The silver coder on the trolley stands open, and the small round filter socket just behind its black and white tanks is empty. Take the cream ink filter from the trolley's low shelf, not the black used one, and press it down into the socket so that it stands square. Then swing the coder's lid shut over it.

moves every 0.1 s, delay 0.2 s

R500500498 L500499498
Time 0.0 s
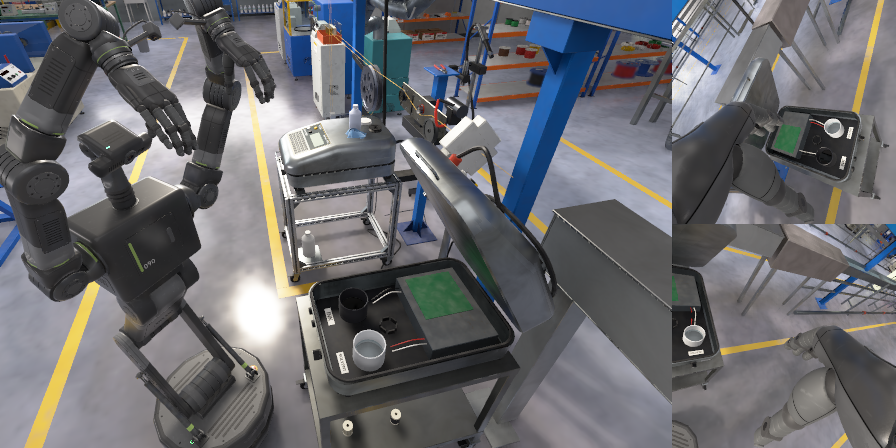C539 R418578415500600500585500448096t515488623i521606624m504606625r487607622l472604602e353588398 L442578478500600499415500552096t515512623i521394624m504394625r487393622l472396602e411594532

hold
Li501500500r500511501l500502501
Li502500500m501500500r500542494l502524507
Li502500500m502500500r502563467l506554496
Lr503551448l507561468
Ll505539455
Ll501511465
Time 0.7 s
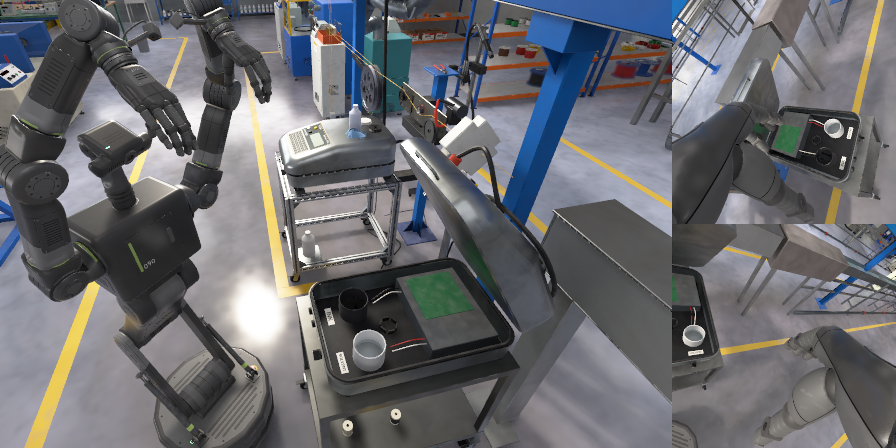C539 R418578415500600500585500448096t515488623i521606624m504606625r487607622l472604602e353588398 L442578478500600499415500552096t515512623i523395624m505394625r488450603l476437606e411594532

Ll500500486
Li501502501r500499495l500499493
L501502498t500494501i500509501m500506500
L502505499500501500500t500489501i500514501m500512500
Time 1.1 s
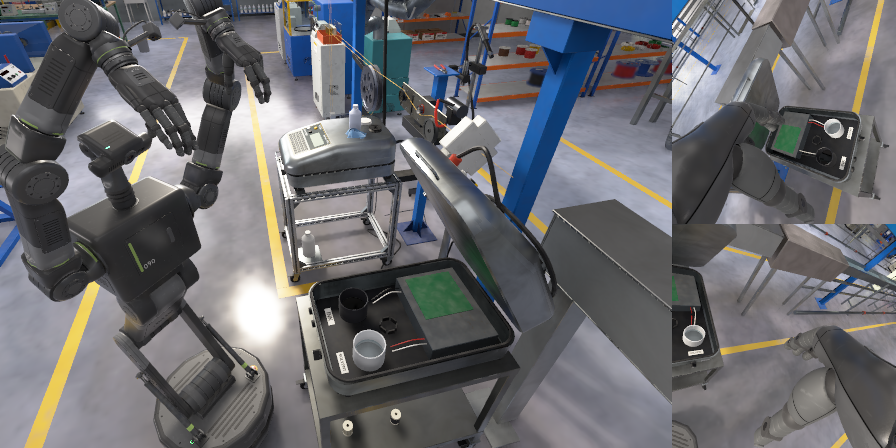C539 R418578415500600500585500448096t515488623i521606624m504606625r487607622l472604602e353588398 L442578478500600499415500552096t515512623i523394624m506394625r490461571l478462563e411594532

L503512499500502500500t500489501i500512500m500512500
L504518500500503499500t500488500i500510500m500512500
L506526501500504499500t500494500i500504500m500506500
L508533501499505499500t500495500i500504500m500505500
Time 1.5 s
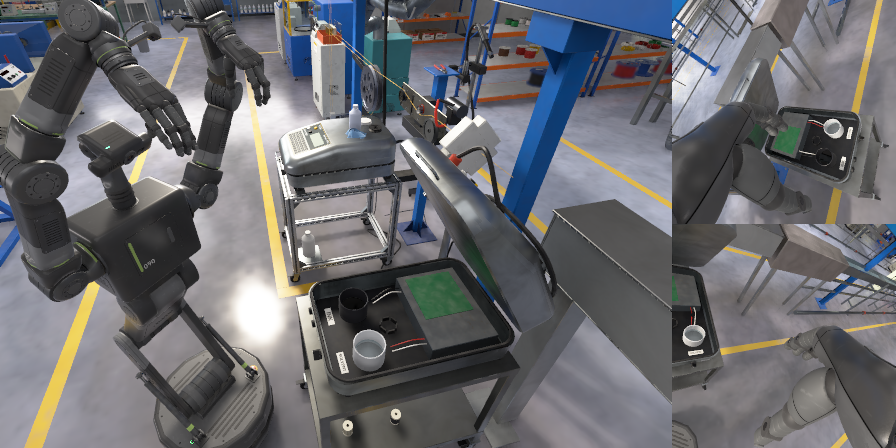C539 R417578415500600500585500448096t515488623i521606624m504606625r487607622l472604602e353588398 L443580478500600499415501553081t515502624i523408626m506404625r490460566l478461559e412596534

L510540501499506499500t500497500i501500500m500501500
L511547501499508499500t500487500i500505500m500505500r500500498l501500499
L512551501499508499500t500497500i500501500m500503500r500500499l501500500
L512553502499508499500t500492500i499505500m500505500e521542527
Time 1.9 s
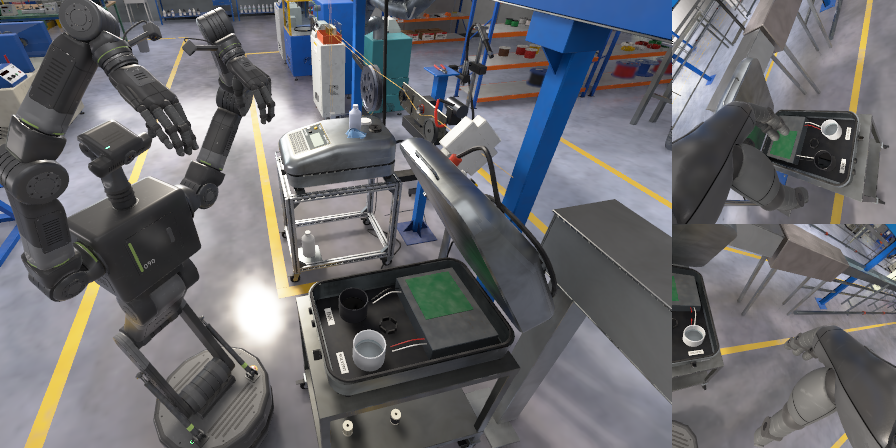C539 R418578415500600500585500448096t515488623i521606624m504606625r487607622l472604602e353588398 L446594480502600498419503559068t515495624i524413626m506411625r490460566l478461559e417605545

L512553502499508499500t500504500i500499500m501500500r500500501l500500501
L513554502498509498500
L512553502498509498500
L512554503499509499500m500499500
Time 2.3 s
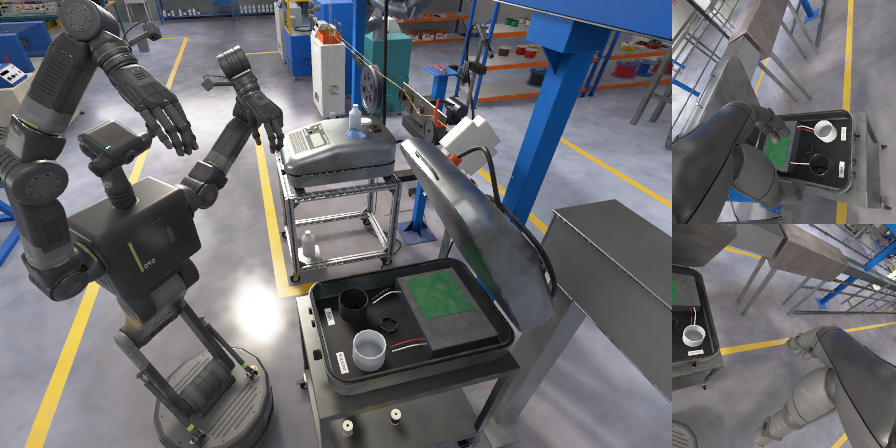C539 R418578415500600500585500448096t515488623i521606624m504606625r487607622l472604602e353587398 L451616481503600497427505568056t515488624i523417626m506416625r490460566l479461559e425622556

L512553502499508499500i500499500
L513553502499508499500
L512553502499508499500
L512554502499508499500
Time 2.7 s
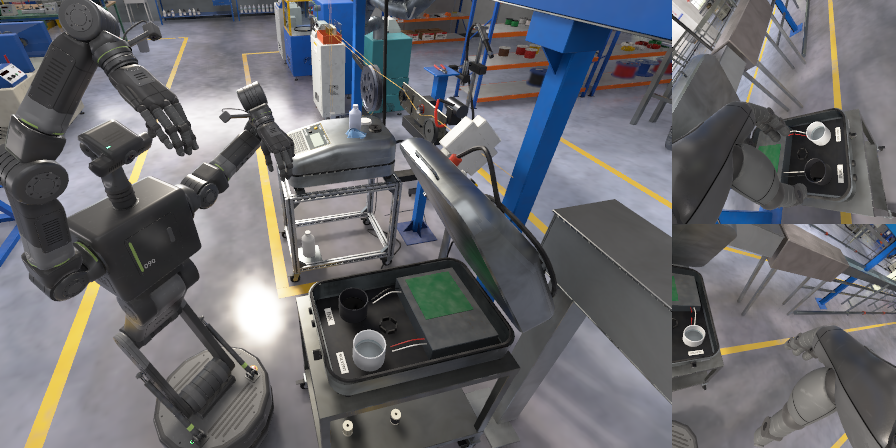C539 R418578415500600500585500448096t515488623i521606624m504606625r487607622l472604602e353587398 L456640483505600494436508577062t515492624i524415626m507414625r490460566l479461560e430642564

L511554500498508499500
L510552498498507499500
L509552495499505499500e490544505
L507552492499504499500e487537504
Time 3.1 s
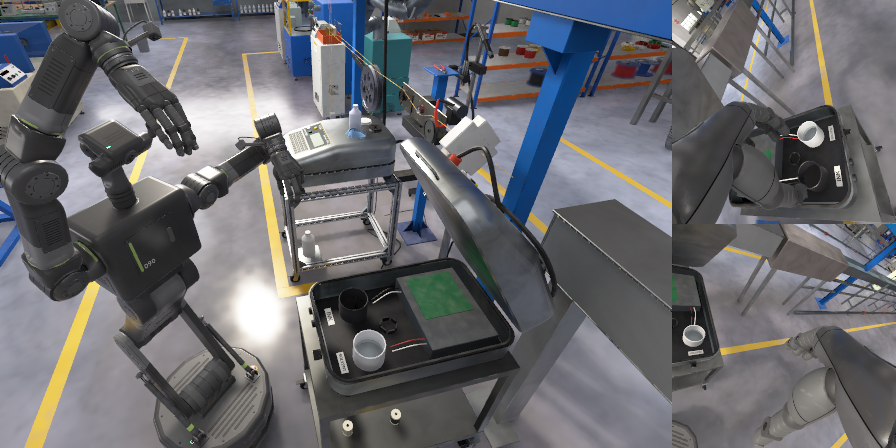C539 R418578415500600500585500448096t515488623i521606624m504606625r487607622l472604602e352587398 L461662484506599491446511583063t515492624i524414626m507414625r490460566l479461560e430664568

L506552490499503499500
L505552487499502499500
L504552485498502499500
L503552485
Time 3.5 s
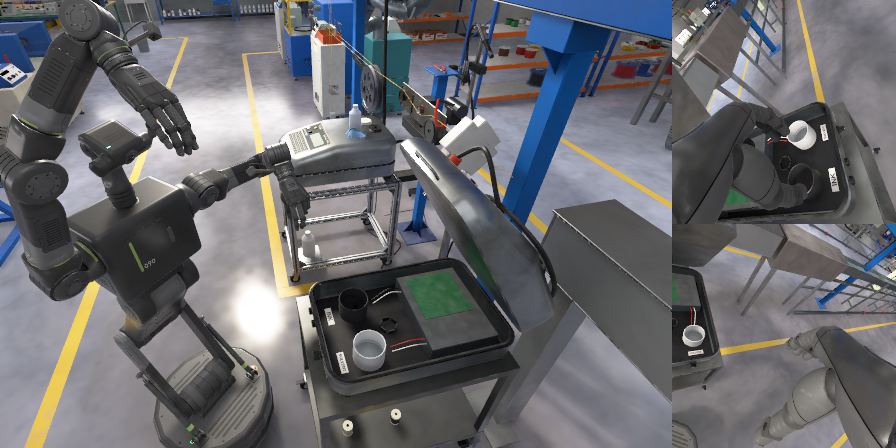C539 R418578415500600500585500448096t515488623i521606624m504606625r487607622l472604602e352587398 L465685481506599488452513587063t515492624i524414626m507414625r490460566l479461560e426679569

L503552484499501499500e491510502
L502550482499500499500e496500503
L499550480499498499500
L497548477500497499500
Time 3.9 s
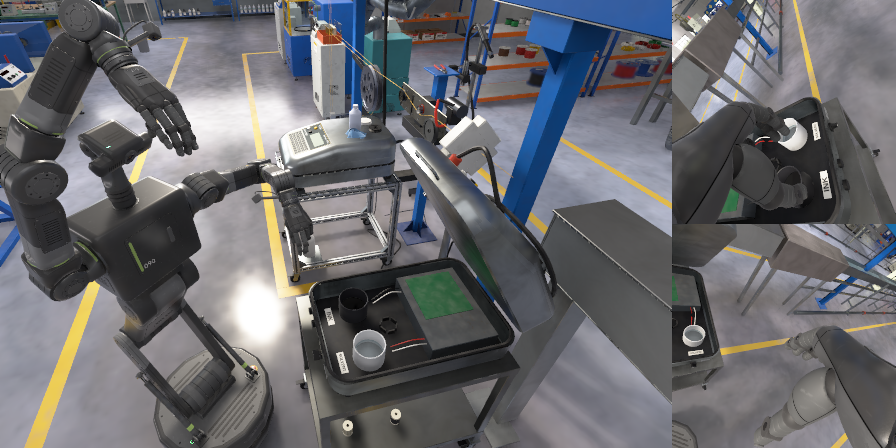C539 R418578415500600500585500448096t515488623i521606624m504606625r487607622l472604602e352587398 L466707475507599486454515587063t515492624i524414626m507414625r490460566l479461560e421686570

L495540478500497500500
L496529484501496500500e517491492
L496521487501496500500
L495519486500496500500
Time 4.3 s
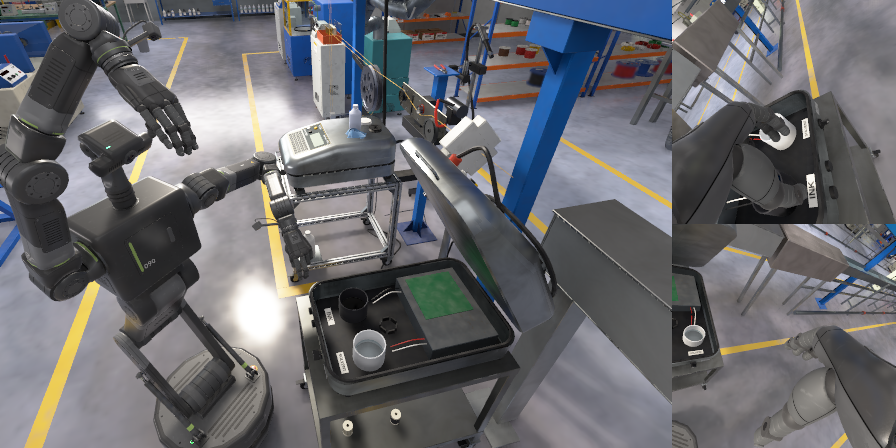C539 R418578415500600500585500448096t515488623i521606624m504606625r487607622l472604602e353588398 L465727467508599486452516586063t515492624i524414626m507414625r490460566l479461560e427679569

L493522484501496501500
L489530478502493502500
L485538470503490502500e486575462
L483541466503489502500e481573455
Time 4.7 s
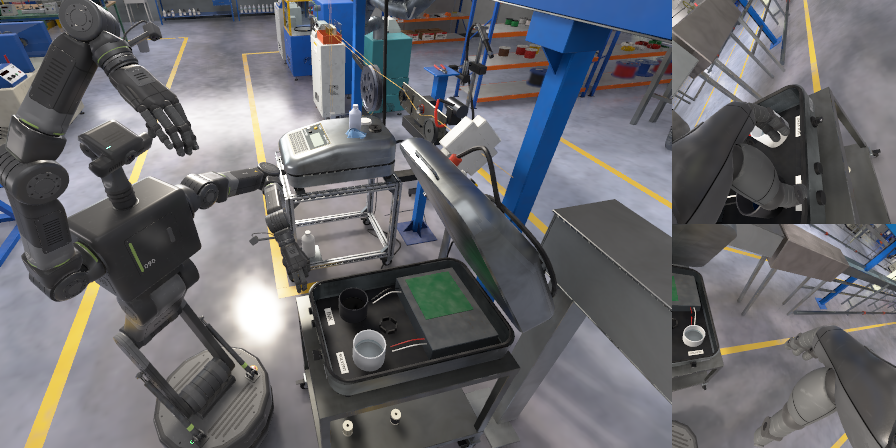C539 R418578415500600500585500448096t515488623i521606624m504606625r487607622l472604602e353588398 L463737462508599488447514583063t515492624i524414626m507414625r490460566l479461560e427693564

L482541465503489502500e480560454
L482541465503489502500
L482541467503489502500
L482541468503489502500
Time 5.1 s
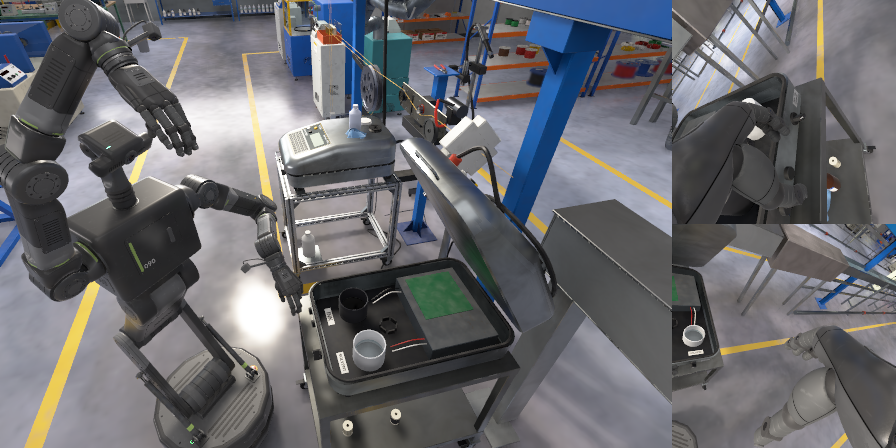C539 R418578415500600500585500448096t515488623i521606624m504606625r487607622l472604602e353588398 L456754449505600493434509575063t515492624i524414626m507414625r490460566l479461560e421722546

L483538469503490502500
L485534472502491502500
L488529476502492502500
L490524481502493501500
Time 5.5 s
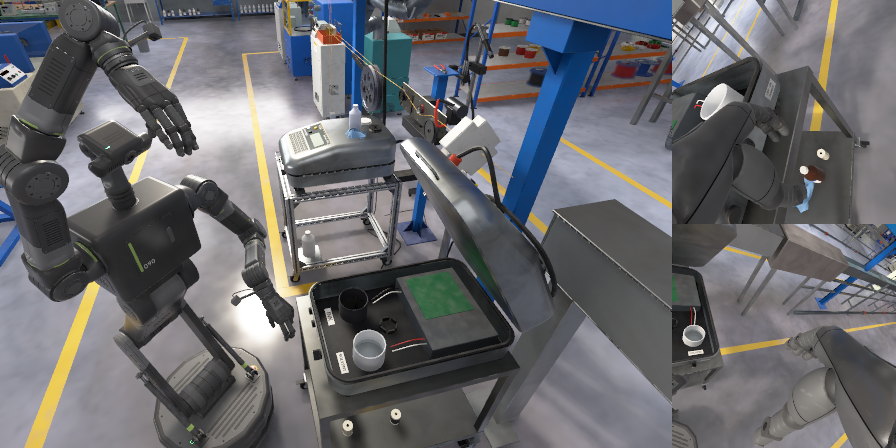C539 R418578415500600500585500448096t515488623i521606624m504606625r487607622l472604602e353588398 L448771436503600498423504564063t515492624i524414626m507414625r490460566l479461560e411737528

L492518485501495501500
L495512490500497501500
L497507494500498500500
hold
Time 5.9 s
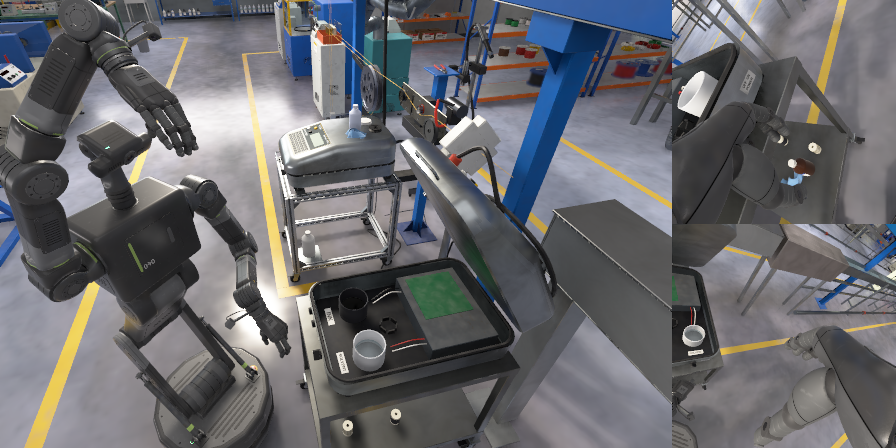C539 R418578415500600500585500448096t515488623i521606624m504606625r487607622l472604602e353588399 L444781427500600500417500556063t515492624i524414626m507414625r490460566l479461560e404743517

hold
hold
L500500499
R500502498e500503500 L500502499
R500506498e501507500 L500506499e497508498
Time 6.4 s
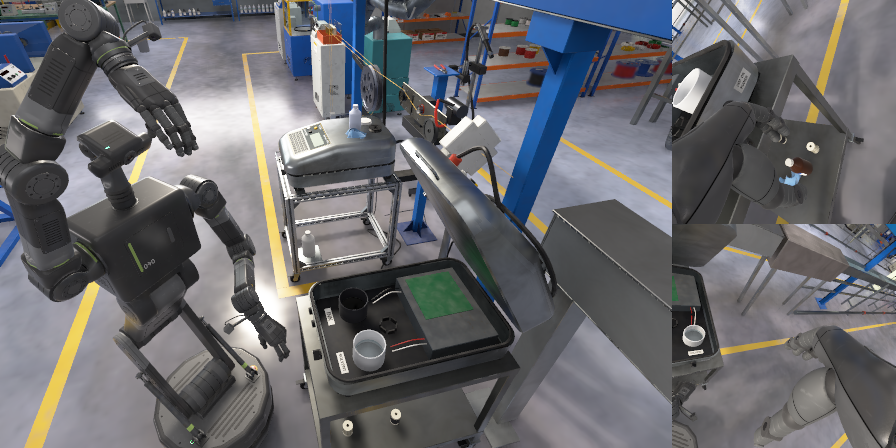C539 R418578415500600500585500448096t515488623i521606624m504606625r487607622l472604602e353588399 L443783426500600500416500555063t515492624i524414626m507414625r490460566l479461560e403743516

R500510499e501511500 L500510500e494513498
R500513499e501514501 L499513500e493517497
R501517499e501518501 L499517500e493520497
R501522498e500521498 L500521500e493523497
